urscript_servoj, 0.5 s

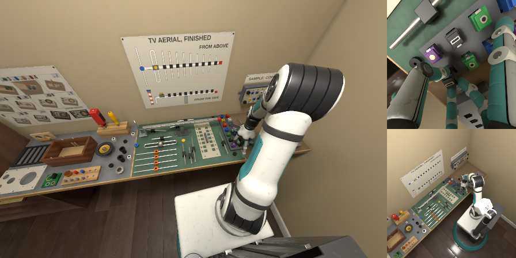R joints 35 19 123 0 38 60, 417 -245 54, 0 0 -100, -7 -100 0, 21, tips 0 -18 145, 101 -33 139, 10 16 146, -11 15 146, -101 -33 139. Torso joints 665. Base. Camera 17 168 758, 63 -15 -77, -23 -97 0
servoj([0.6034, 0.3382, 2.1469, 0.0008, 0.6560, 1.0405])
rq_move(222)
set_thumb([0.000, -0.018, 0.145])
set_index([0.101, -0.033, 0.139])
set_middle([0.010, 0.016, 0.146])
set_ring([-0.011, 0.015, 0.146])
set_little([-0.101, -0.033, 0.139])
set_torso([0.665])
set_base([0.000, 0.000, 0.0000])

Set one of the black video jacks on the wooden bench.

servoj([0.7274, 0.3292, 1.9981, -0.0016, 0.8103, 1.3323])
rq_move(223)
set_thumb([0.000, 0.019, 0.114])
set_index([0.093, -0.030, 0.144])
set_middle([-0.009, -0.015, 0.118])
set_ring([0.009, -0.014, 0.119])
set_little([-0.093, -0.030, 0.144])
set_base([0.000, 0.000, -0.0001])
